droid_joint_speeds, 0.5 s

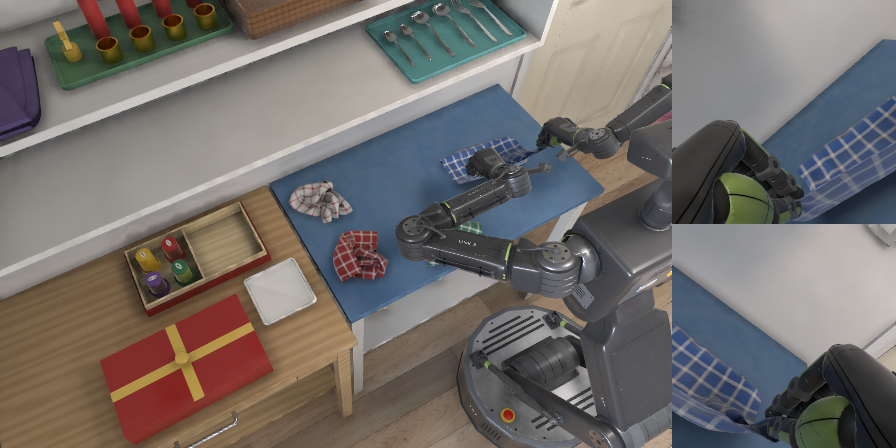R joints 114 40 -127 137 -150 75 -66, 450 -134 936, 30 0 -95, 95 1 30, 0, tips 15 44 125, 22 52 126, 3 48 126, -12 47 122, -28 49 109. L joints 73 41 -82 134 24 -88 82, 450 80 935, 30 -6 -95, -94 13 -30, 0, tips 14 -40 125, 22 -48 125, 4 -47 126, -12 -47 122, -27 -49 109. Torso joints 376. Base. Camera -269 856 2206, 50 -21 -84, -45 -89 -4

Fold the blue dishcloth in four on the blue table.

[-0.06, 0.00, 0.00, 0.14, 0.18, 0.03, 0.03, 1.00, 0.000, 0.000, 0.000, 0.000, 0.000, 0.000, 0.000, 0.000, 0.000, 0.000, 0.000, 0.000, 0.000, 0.000, 0.000, -0.09, -0.03, -0.01, 0.13, 0.17, -0.19, 0.07, 1.00, 0.000, 0.000, 0.000, 0.000, 0.000, 0.000, 0.000, 0.000, 0.000, 0.000, 0.000, 0.000, 0.000, 0.000, 0.000, 0.001, 0.000, 0.000, 0.000]
